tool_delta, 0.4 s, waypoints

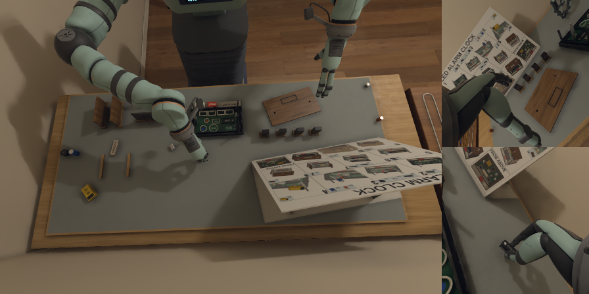R -90 631 146, 0 100 0, 48 -1 -88, 4, tips 13 27 104, 13 49 105, 5 38 53. L 257 545 358, 0 100 0, 4 0 100, 81, tips 13 22 97, 18 -100 98, 4 -101 99. Base. Camera 682, -5 96 26, 100 5 0

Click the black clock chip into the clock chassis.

R578456488501500531496t501512496i502489496m500500500 L500500500500500500499t500500500i500499500m500499500 B500500500
